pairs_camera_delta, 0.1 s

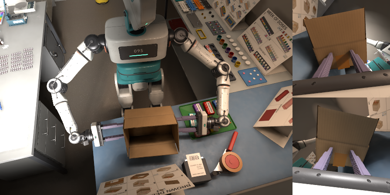R -125 181 1023, 98 -13 13, 8 93 36, 60. L 168 154 1036, -100 8 6, -9 -93 -37, 60. Base. Camera 1086, -1 -54 -84

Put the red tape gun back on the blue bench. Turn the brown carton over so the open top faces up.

R: position x=+3 y=+2 z=+5 rotation rx=-13.7 ry=-0.9 rz=-0.4 grip=-1 | L: position x=-5 y=+1 z=+3 rotation rx=-13.6 ry=+3.1 rz=+1.2 grip=-1 | base forward=+0 left=+0 turn_left=+0.0
